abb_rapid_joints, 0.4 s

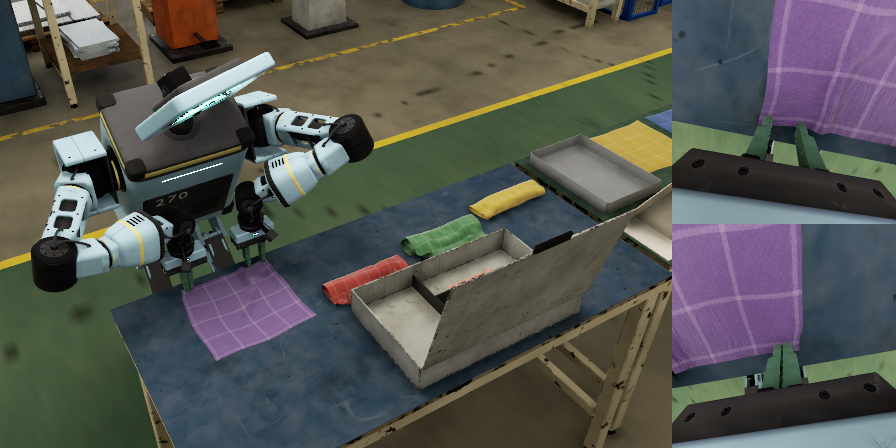R joints 121 32 -102 138 81 -82 107, 312 -102 14, 0 0 -100, 1 -100 0, 1. L joints 138 24 -117 138 85 -65 111, 309 95 14, 0 0 -100, 0 -100 0, 32. Torso joints 343. Base. Camera 1707 -473 1272, -68 41 -61, 52 86 -1
T_ROB_R: MoveAbsJ [121.3,31.7,-101.8,138.2,80.8,-82.1,106.5], vmax, fine, tool0;
T_ROB_R: g_MoveTo 1.1;
T_ROB_L: MoveAbsJ [138.3,24.5,-117.3,138.0,85.3,-65.4,110.6], vmax, fine, tool0;
T_ROB_L: g_MoveTo 32.0;
Set_torso [343.2];
Set_base [0.0,0.0,0.0];

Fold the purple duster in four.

T_ROB_R: MoveAbsJ [121.1,31.7,-102.0,138.1,80.6,-82.0,106.4], vmax, fine, tool0;
T_ROB_R: g_MoveTo 5.3;
T_ROB_L: MoveAbsJ [139.3,24.8,-117.7,138.1,86.3,-65.0,110.0], vmax, fine, tool0;
T_ROB_L: g_MoveTo 32.4;
Set_base [0.0,0.2,0.0];
